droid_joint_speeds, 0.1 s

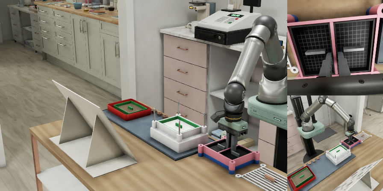R joints -28 44 -4 85 3 51 23, 578 248 45, 0 -1 -100, 0 -100 1, 11. Torso joints 467. Base. Camera 1654 1273 771, -52 -79 -33, -83 56 -2

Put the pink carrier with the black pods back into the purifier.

[0.00, -0.03, 0.00, 0.00, 0.00, 0.03, 0.00, 1.00, 0.000, 0.000, 0.000, 0.00]
